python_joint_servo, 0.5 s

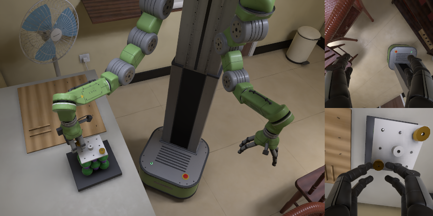R joints 13 32 18 57 130 135 59, 611 -322 980, 0 0 -100, 54 84 0, 29, tips 19 -22 147, 18 22 146, -18 22 147, -18 -22 147. L joints 40 -35 72 75 59 -147 109, 334 411 987, 0 0 -100, 0 -100 0, 126, tips 18 74 147, 18 -74 147, -18 -74 147, -18 74 147. Torso joints 821. Base. Camera 1144 196 1993, -65 -19 -74, -37 93 8
right.servo_j([0.232, 0.553, 0.315, 0.987, 2.267, 2.354, 1.033])
right.gripper.move(0.029)
right.move_thumb(0.019, -0.022, 0.147)
right.move_index(0.018, 0.022, 0.146)
right.move_middle(-0.018, 0.022, 0.147)
right.move_ring(-0.018, -0.022, 0.147)
left.servo_j([0.703, -0.611, 1.258, 1.314, 1.036, -2.567, 1.904])
left.gripper.move(0.126)
left.move_thumb(0.018, 0.074, 0.147)
left.move_index(0.018, -0.074, 0.147)
left.move_middle(-0.018, -0.074, 0.147)
left.move_ring(-0.018, 0.074, 0.147)
torso.move(0.821)
base.move(0.000, 0.000, 0.000)

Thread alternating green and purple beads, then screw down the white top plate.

right.servo_j([0.203, 0.490, 0.444, 0.901, 2.297, 2.320, 0.033])
